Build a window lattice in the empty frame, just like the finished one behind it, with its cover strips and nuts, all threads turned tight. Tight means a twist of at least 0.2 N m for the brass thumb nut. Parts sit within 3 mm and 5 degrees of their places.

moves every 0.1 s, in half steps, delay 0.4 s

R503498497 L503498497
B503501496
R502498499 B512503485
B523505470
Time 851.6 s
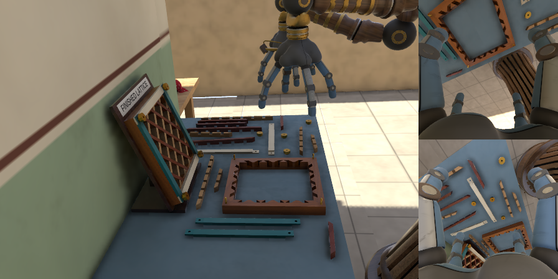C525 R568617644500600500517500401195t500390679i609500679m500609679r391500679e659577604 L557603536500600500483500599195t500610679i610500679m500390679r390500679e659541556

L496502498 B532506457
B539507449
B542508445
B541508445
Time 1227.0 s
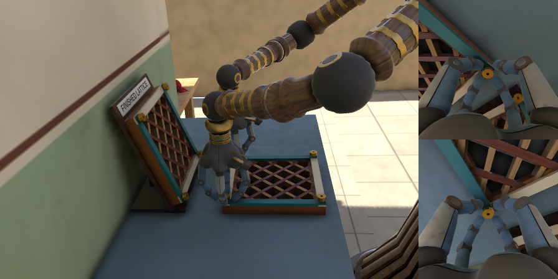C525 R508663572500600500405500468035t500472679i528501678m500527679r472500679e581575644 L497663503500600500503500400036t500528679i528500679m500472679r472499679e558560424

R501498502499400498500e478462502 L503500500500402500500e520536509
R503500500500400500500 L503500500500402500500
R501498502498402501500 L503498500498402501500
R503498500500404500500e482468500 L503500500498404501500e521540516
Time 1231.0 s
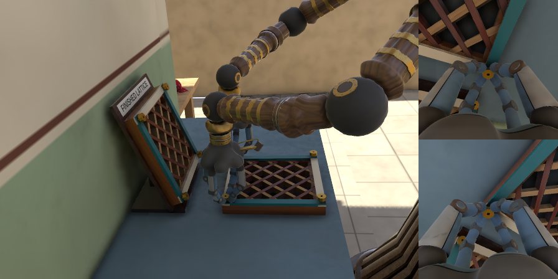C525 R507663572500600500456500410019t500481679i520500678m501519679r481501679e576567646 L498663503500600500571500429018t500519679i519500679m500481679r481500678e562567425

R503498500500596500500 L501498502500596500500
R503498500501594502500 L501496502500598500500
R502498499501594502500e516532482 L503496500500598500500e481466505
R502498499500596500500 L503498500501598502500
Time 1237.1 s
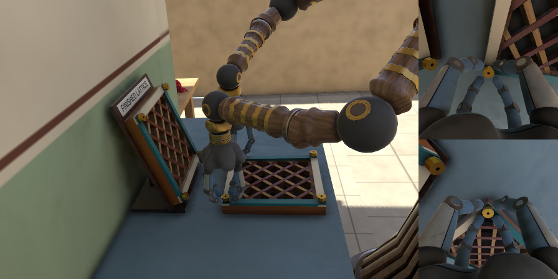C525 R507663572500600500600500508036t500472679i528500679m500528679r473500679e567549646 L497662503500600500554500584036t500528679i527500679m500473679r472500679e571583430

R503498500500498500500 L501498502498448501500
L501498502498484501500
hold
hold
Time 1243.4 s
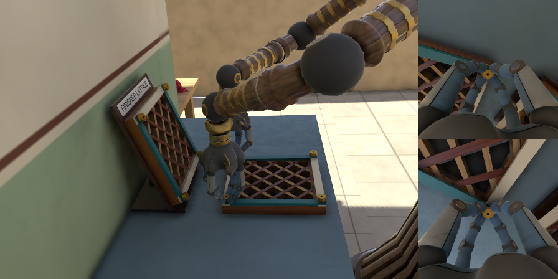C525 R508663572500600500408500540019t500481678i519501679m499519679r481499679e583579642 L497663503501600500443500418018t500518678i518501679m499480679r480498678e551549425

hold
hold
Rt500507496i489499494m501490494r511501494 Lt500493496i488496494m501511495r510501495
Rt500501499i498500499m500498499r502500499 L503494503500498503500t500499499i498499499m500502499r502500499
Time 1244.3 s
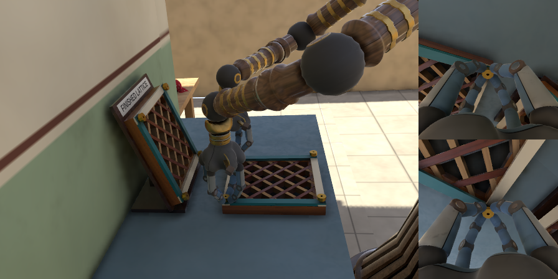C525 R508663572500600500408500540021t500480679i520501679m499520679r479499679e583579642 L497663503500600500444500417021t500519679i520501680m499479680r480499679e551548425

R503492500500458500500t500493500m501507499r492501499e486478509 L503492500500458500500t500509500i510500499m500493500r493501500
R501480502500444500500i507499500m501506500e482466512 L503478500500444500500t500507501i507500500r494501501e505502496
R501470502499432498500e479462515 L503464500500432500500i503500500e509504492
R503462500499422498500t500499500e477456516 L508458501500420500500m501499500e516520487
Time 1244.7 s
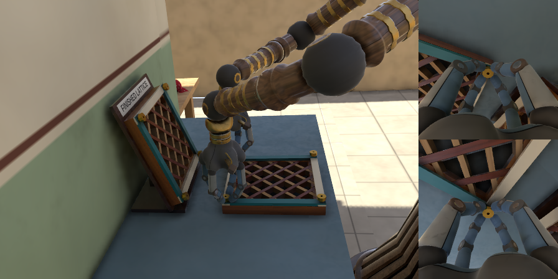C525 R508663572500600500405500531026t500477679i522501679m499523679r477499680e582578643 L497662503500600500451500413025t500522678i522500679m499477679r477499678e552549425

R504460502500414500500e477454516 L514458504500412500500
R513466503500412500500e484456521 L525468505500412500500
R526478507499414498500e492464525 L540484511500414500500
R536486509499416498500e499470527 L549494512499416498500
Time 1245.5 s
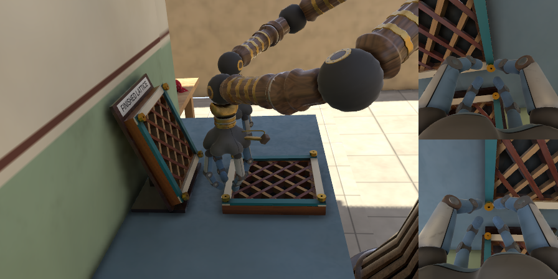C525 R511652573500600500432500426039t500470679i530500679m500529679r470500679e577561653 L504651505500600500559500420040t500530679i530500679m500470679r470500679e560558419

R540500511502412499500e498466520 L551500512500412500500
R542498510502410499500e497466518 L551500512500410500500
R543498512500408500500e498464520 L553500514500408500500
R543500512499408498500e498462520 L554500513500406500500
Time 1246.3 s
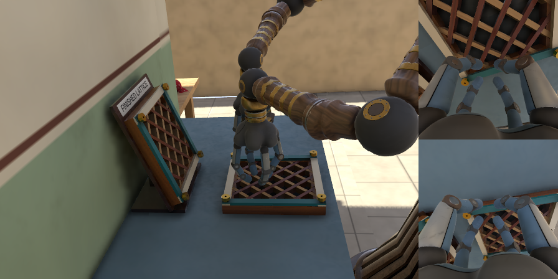C525 R529652577499600500559500419039t500470679i530500679m500529679r470500679e577546663 L526651510500600500590500543040t500530679i530500679m500470679r470500679e580584420

R544500510500402500500e491456505 L532500508497442500500e535534523
R546500509499404498500 L522500505499462498500e526526520
R542498510500412497500 L514500504500478500500
R535498508500426500500
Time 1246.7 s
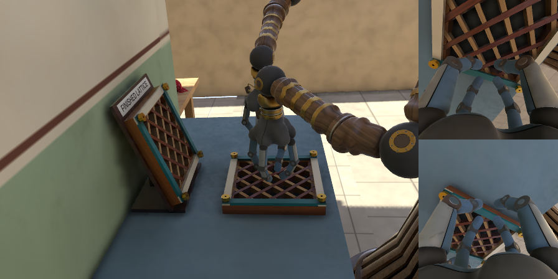C525 R539651579499600500598501482039t500470679i530500679m500529679r470500679e576536666 L537651513500600501541500591040t500530679i530500679m500470679r470500679e593598426

R525498505500444500500
R518500503499462498500 L502498499
R511500504500478497500
R506498501500490500500
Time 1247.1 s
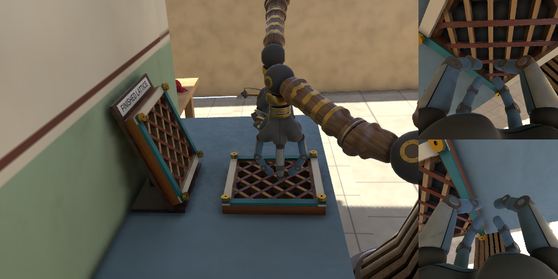C525 R548652581500600500587500550039t500470679i530500679m500529679r470500679e574527667 L541651514500600500516500599040t500530679i530500679m500470679r470500679e598602429

hold
hold
R503500500
hold
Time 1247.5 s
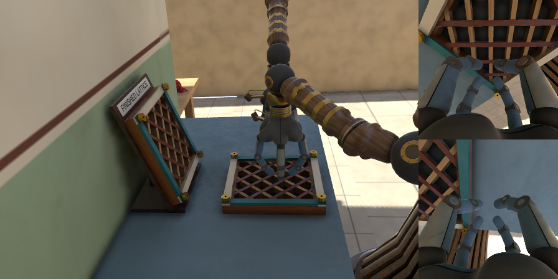C525 R551652582500600500571500571039t500470679i530500679m500529679r470500679e573524666 L541651514500600500516500599040t500530679i530500679m500470679r470500679e598602429

hold
L502502499
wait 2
L503500500
hold
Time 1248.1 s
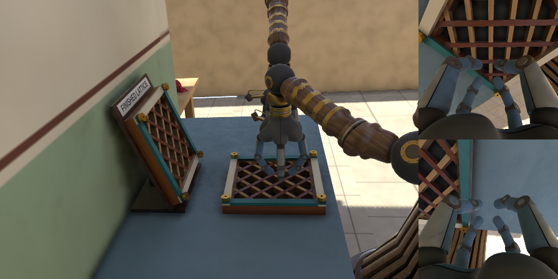C525 R551652582500600500571500571039t500470679i530500679m500529679r470500679e573524667 L541651514500600500516500599040t500530679i530500679m500470679r470500679e598602429

B499501500
B492505500
B480512500
B468521500
B459527500
B456528500
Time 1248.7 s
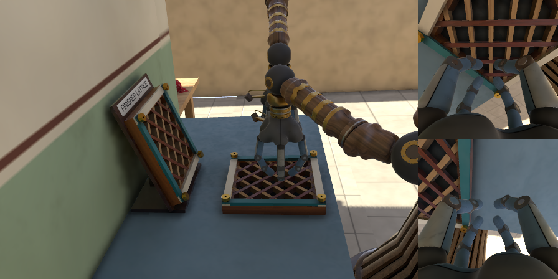C525 R551652582500600500571500571039t500470679i530500679m500529679r470500679e574524666 L541652513500600500516500599040t500530679i530500679m500470679r470500679e599602428

B459526500
B468520500
B480512500
hold
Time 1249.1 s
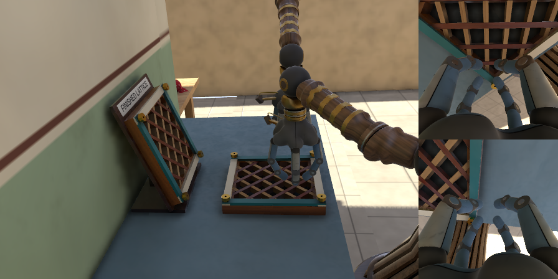C525 R565651570500600500571500571039t500470679i530500679m500529679r470500679e589524653 L555651502500600500516500599040t500530679i530500679m500470679r470500679e614602415

hold
hold
hold
hold
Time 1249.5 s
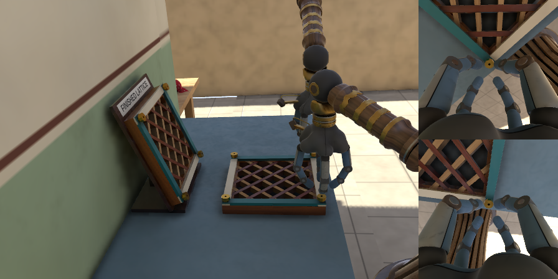C525 R576651560499600500571500571039t500470679i530500679m500529679r470500679e598525645 L566652492500600500516500599040t500530679i530500679m500470679r470500679e623602408

hold
hold
hold
hold
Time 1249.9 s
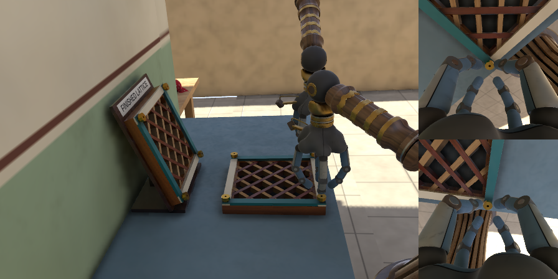C525 R575652561500600500571500571039t500470679i530500679m500529679r470500679e598524646 L565652493500600500516500599040t500530679i530500679m500470679r470500679e623602408

hold
R504538502t500504500i496500500m500497500r504500500 L504538499t500496500i496500500m500504500r504500500
R504572502t500505500i495500500m500495500r505500500 L506572501t500495500i495500500m500505500r505500500
R504558502t500505500i495500500 L504558502t500495500i495500500m500505500r505500500e511506501
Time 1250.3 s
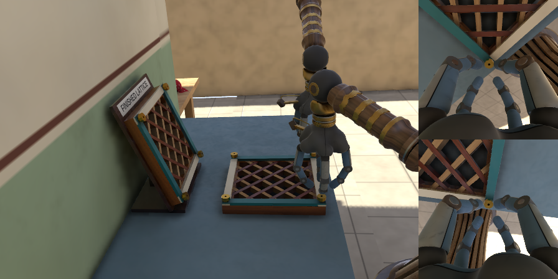C525 R576652561500600500571500571039t500470679i530500679m500529679r470500679e598524646 L565652493500600500516500599040t500530679i530500679m500470679r470500679e623602408

R503524500t500505500i495500500m500495500r505500500 L501524502t500495500i495500500m500505500r505500500
R503506500500502500500t500505500i495500500m500495500r505500500 L502506499500502500500t500495500i495500500m500505500r505500500
Rt500505500i495500500m500495500r505500500 Lt500495500i495500500m500506500r505500500
R502498499500504500500t500505500i494500500m500495500r505500500 L503498500500504500500t500499500i495500500m500506500r506500500
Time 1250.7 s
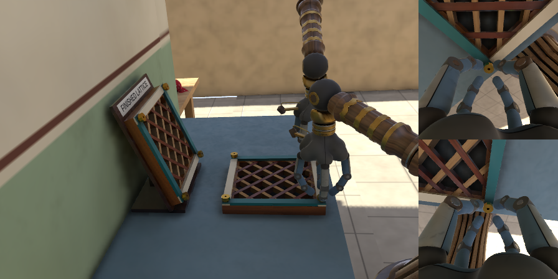C525 R576661561500600500571500571032t500474679i527500679m500526679r473500679e598532644 L566661493500600500516500599033t500526679i527500679m500474679r474500679e626603409

R502500499500508500500t500499500i494500500m500495500r505500500 L502498499500508500500i495500500m500506500r503501500
R503500500501518502500t500502499i498500499m500498499r502500499 L502500499500518500500t500496498i496500498m500504498r504501498
R503500500501534502500t500506497i493500496m500492496r507500496 L503500500500534500500t500491496i491500495m500509494r510500494
R502502499500564500500t500511495i488501493m499488493r513499493 L503500500500564500500t500488494i487500492m500513492r514499492e458460470
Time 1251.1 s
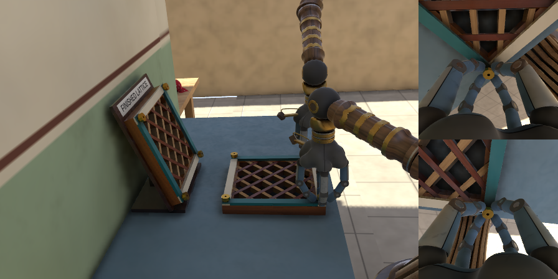C525 R576663561500600500572500570022t500479679i521500679m500521679r478500679e598533644 L566663493500600500517500598022t500521680i521500679m500479679r479499680e625603408

R500500500500588500500t500512494i485501491m499485491r515499491 L500498500501588502500t500491496i489501494m501511494r511499494
R501498502500598500500 L502498499500598500500t500491495i488502493m501512493r512499493e434434463
R503498500500600500500r514498492 L502498499502600499500t500490495i487502493m502514492r514498492
R503498500501600502500i486501492 L502498499502600499500i486503492m501515492r514498492e436430475
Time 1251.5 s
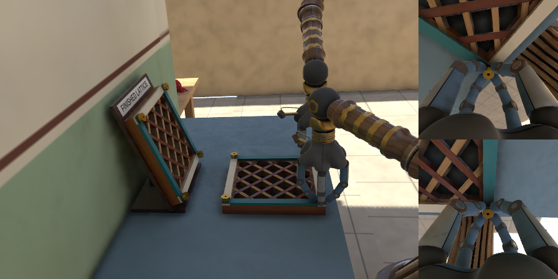C525 R576663561500600500585500553020t500480679i519499679m501520679r480501679e601538646 L566663493500600500538500593020t500520679i520499679m500481679r481501679e620598404

R502498499501598502500 L502498499500600500500
R502498499500598500500 L502498499500600500500e437428489
R502498499500600500500 L502496499502600499500
R502498499501600502500 L502496499502600499500
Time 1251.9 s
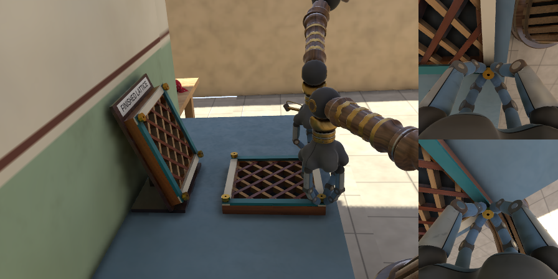C525 R576663562501600500598499481019t500481679i519499678m501519679r480501678e611551650 L566663493500600500591500542019t500520679i520499679m500481679r481500678e606583397

R503498500501600502500 L502498499500598500500e444430504
R502498499500600500500 L502496499500598500500
R502498499500598500500t500510495i486502492m498485492r514497493 L502496499499600498500
R502498499501598502500 L502496499500600500500e451432519
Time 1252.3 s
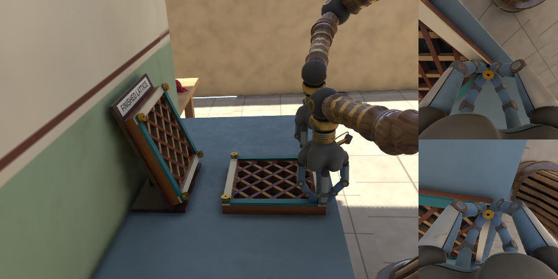C525 R576663561500600500557499418019t500481679i519500679m501519679r480501678e622566651 L566663493500600500594500467019t500520679i520499678m500481679r481500678e593568395

R502498499503600500500 L502498499500600500500
R502498499500600500500e548562467 L502498499500600500500
R501498502500600500500 L502496499500600500500
R501498502501600502500 L502496499499598498500
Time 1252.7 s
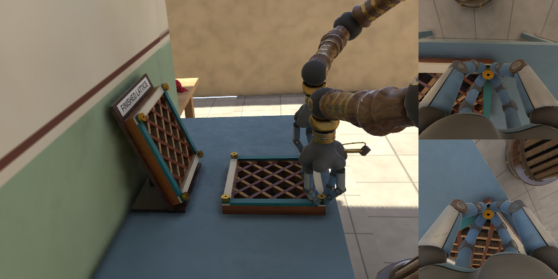C525 R576663561500600499484499401019t500481679i519500679m501519679r480501678e634581648 L566663493500600500545500411019t500520679i520499678m500481679r481500678e582553398

R502498499501598502500 L502496499499598498500e462438536
R502498499501598502500 L502496499500600500500i486503492m502515492r514498493
R503498500500600500500 L502496499500600500500
R503498500502600499500 L502496499500600500500e468440544
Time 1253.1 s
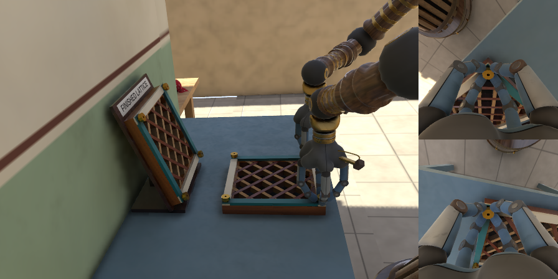C525 R576663561500600499419500441019t500481679i519500679m500519679r481500679e646595639 L566663493500600500470500405019t500519679i519499678m500481679r481500678e574540404

R502498499503598500500 L500498500500600500500
R502498499501598502500e542544422 L500498500500600500500
R503498500501600502500 L502496499500598500500
R503498500503600500500 L500496500500598500500
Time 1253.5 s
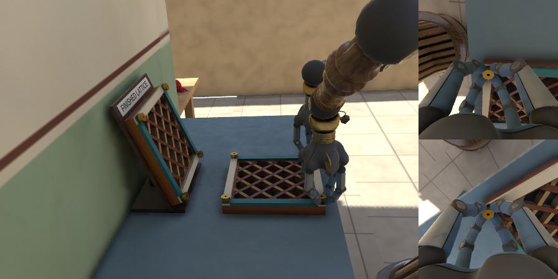C525 R576663561500600499401501514019t500481679i519500679m500519679r481500679e658609624 L566663493500600500412500452019t500519679i519499678m500481679r481500679e566527412

R502498499503598500500 L500498500500600500500e480452558
R502498499501598502500e528524405 L500496500500600500500
R503498500501592502500 L500496500498592501500
R503498500503556500500 L500496500498558501500
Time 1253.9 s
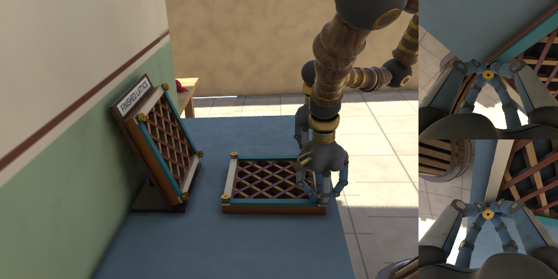C525 R576663562500600499438501579019t500481679i519500678m500519679r480500679e667618605 L566663493500600500404500526019t500519679i519499678m500481679r481499679e562516422

R502498499503518500500 L500496500500520500500
hold
Rt500509495i489501494m498487493r512497493
R503498500t500507497i491501496m498490495r510498495 Lt500493496i489503494m502512493r511498494
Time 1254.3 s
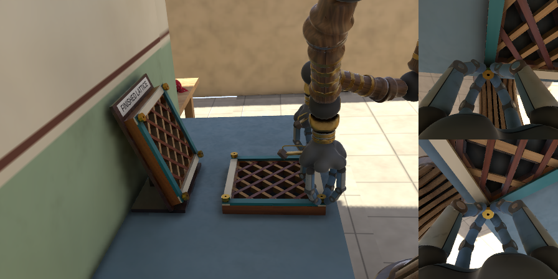C525 R576663562500600499504501600019t500481679i519500678m500519679r480500679e673622586 L566663493500600500444500583019t500519679i519499678m500481679r481499679e559508433

R503496500t500502499i497500499m500496499r504499499 Lt500498499i496501498m501504498r504500498
Rt500499500i501500500m500501500r499500500 Lt500501500i501500500m500499500r499500500e503510485
R503498500500498500500 L500496500498496501500t500501500i501500500m500499500r499500500e505516475
R504498499500496500500t500499499i502500499m500502499r499500499 L502496499500494500500t500502500i502500500m500499500r499500500e505518475
R504498499500492500500t500498499i502500499m500502499r498500499 L503498500500492500500t500502499i503500499m500498499r499500499e507522474
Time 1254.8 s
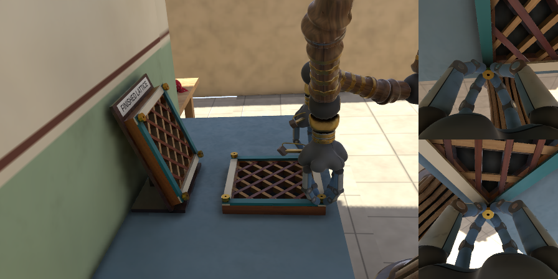C525 R576663562500600500507500600019t500481679i519500679m499520679r480500679e672622586 L566663493500600500447500585019t500520679i520500678m500481679r481499679e559508433

R503498500500484500500t500494500i506500500m500505500r495500500 L503500500500486500500t500506499i506500500m500494499r495500499e507522474
R503500500498468501500t500494500i506500500m500506500r494500500e492496538 L503500500500468500500m500494500r493501499
R504500502498450501500i505500501r496500500 L503500500500450500500i504500501r495501500
R503500503500428500500t500498500 L501498502501426502500
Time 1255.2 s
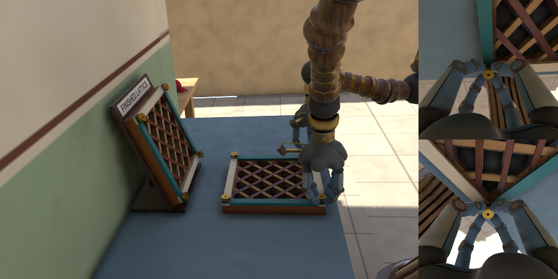C525 R576663561500600500505500600024t500479679i521500678m499522679r478500679e672622587 L566663493500600500444500583024t500522679i521500678m500479679r478499680e560512428

R501500502500408500500e464474596 L503500500500406500500t500500501m500499500
R502498499500398500500 L503500500500398500500
R503498500497398500500 L503500500498398501500
R503500500497398500500e452454590 L503500500498398501500
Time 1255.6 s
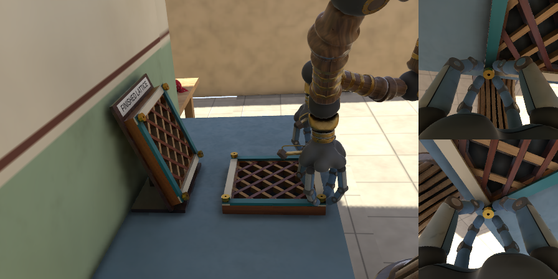C525 R576663561500600500474500597035t500473679i527500679m499528679r473500679e669620598 L566663493500600500422500563035t500527678i527500679m500473679r472500679e562518420

R501500502499398498500 L503500500500398500500
R501498502499398498500 L501500502501398502500e532556464
R502498499497398500500 L502500499500396500500
R502498499497398500500 L503498500500396500500
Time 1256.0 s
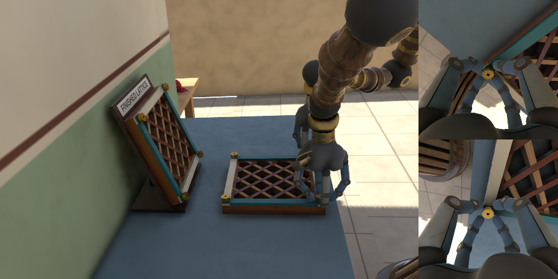C525 R576663561500600501414499551036t500472679i527500679m499528679r472500679e660611620 L566663493500600500401500490035t500527679i527500679m500472679r472500679e568530410

R501498502499398498500 L503500500498398501500
R501498502499400498500 L503500500498398501500e538562480
R503500500499400498500 L503500500500398500500
R503500500499398498500 L500500500500398500500
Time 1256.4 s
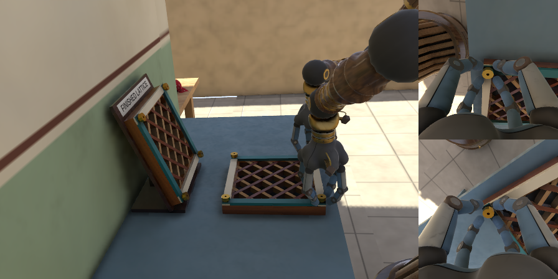C525 R576663561499600501403500474036t500472679i527500679m499528679r472500679e648598636 L566663493501600500438501421035t500527679i527500679m500472679r472500679e576544401

R500498500497398500500 L502500499498396501500e545564489
R500498500497398500500 L503500500498396501500
R501498502499398498500 L503500500500398500500
R503498500500398500500 L503500500501398502500e552568501
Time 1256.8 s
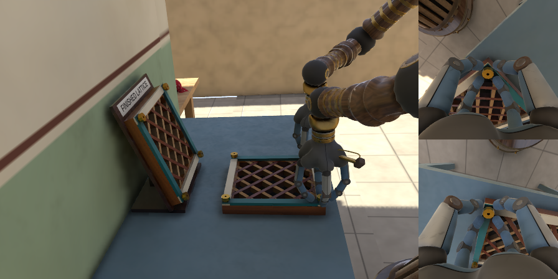C525 R576663561500600501450501413036t500472679i527500679m499528679r472500679e636584646 L566663493501600500513500401035t500527679i527500679m500472679r472500679e586558397

R502498499500400500500 L503500500500398503500
R503498500499400498500e446428503 L503500500498398501500
R501498502499398498500 L500498500498398501500
R501498502500398500500 L501500502498398501500e560568526
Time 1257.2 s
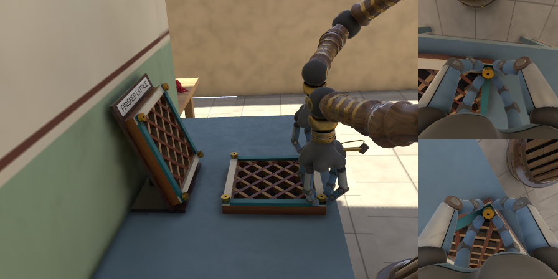C525 R576663562500600500527500404036t500472679i527500679m499528679r472500679e623568651 L566663493501600500580500440035t500527679i527500679m500472679r472500679e598573395

R503500500500398500500 L503500500500396500500
R502498499499398498500 L503500500500396500500e563566536
R500498500499398498500 L503500500498398501500
R501498502497398500500 L502500499498398501500
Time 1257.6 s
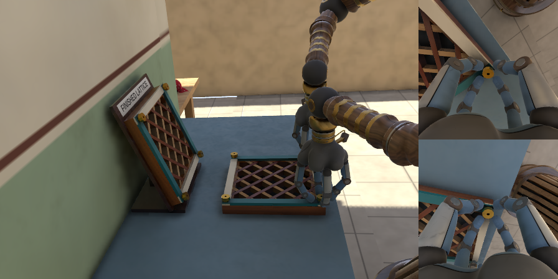C525 R576663562500600501587500451036t500472679i527500679m499528679r472500679e612552650 L566663493500600500599500515035t500527679i527500679m500472679r472500679e611589399

R501498502497406500500 L503500500498406501500e560554555
R501498502500442500500 L504500502498442501500
hold
R502500499 L502500499498498501500
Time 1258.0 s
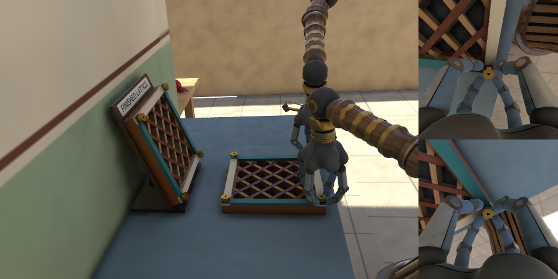C525 R576663561500600500596500527036t500472679i527500679m499528679r472500679e602539647 L566663493501600501558499581035t500527679i527500679m500472679r472500679e627604409

hold
hold
hold
R503500500t500505500i495500500m501495500r505500500 Lt500494500i495500500m500505500r505500500
